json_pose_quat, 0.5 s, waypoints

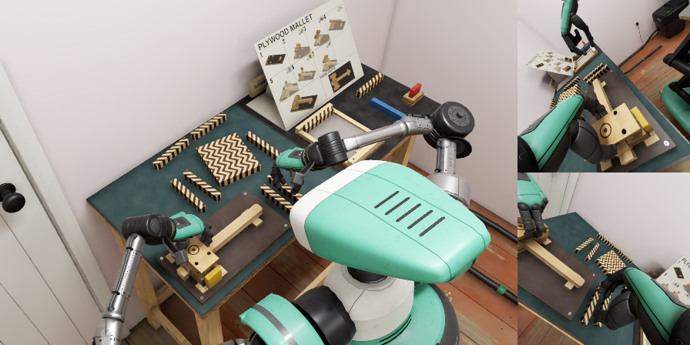R 420 -105 153, 0 0 -100, 98 20 0, 26, tips 15 26 125, 24 67 125, 6 67 125, -10 40 66, -22 39 60. L 444 169 88, 1 -2 -100, -14 99 -3, 52, tips 14 -11 124, 24 -78 125, 6 -78 125, -10 -43 56, -22 -42 51. Base. Camera -173 442 1116, 53 -40 -75, -61 -79 0
{"right": {"position": [0.420, -0.105, 0.153], "rotation": [0.001, -0.633, -0.774, -0.002], "gripper": 0.026, "thumb": [0.015, 0.026, 0.125], "index": [0.024, 0.067, 0.125], "middle": [0.006, 0.067, 0.125], "ring": [-0.010, 0.040, 0.066], "little": [-0.022, 0.039, 0.060]}, "left": {"position": [0.444, 0.169, 0.088], "rotation": [0.006, -0.070, 0.997, -0.012], "gripper": 0.052, "thumb": [0.014, -0.011, 0.124], "index": [0.024, -0.078, 0.125], "middle": [0.006, -0.078, 0.125], "ring": [-0.010, -0.043, 0.056], "little": [-0.022, -0.042, 0.051]}, "base": [0.000, 0.000, 0.000]}

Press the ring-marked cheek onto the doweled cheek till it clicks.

{"right": {"gripper": 0.025, "ring": [-0.010, 0.041, 0.065], "little": [-0.021, 0.039, 0.060]}, "left": {"position": [0.444, 0.170, 0.078], "rotation": [0.020, -0.070, 0.997, -0.009], "gripper": 0.037, "thumb": [0.017, -0.049, 0.115], "index": [0.022, -0.059, 0.122], "middle": [0.005, -0.060, 0.120]}}
